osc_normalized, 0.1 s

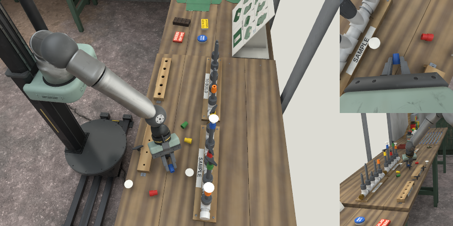R 591 -343 26, 26 -43 -87, -86 -51 0, 20. Camera 700 -746 959, -13 57 -81, 99 15 -5

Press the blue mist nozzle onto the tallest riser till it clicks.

[0.024, 0.084, 0.079, -0.014, -0.080, 0.067, 1.00]
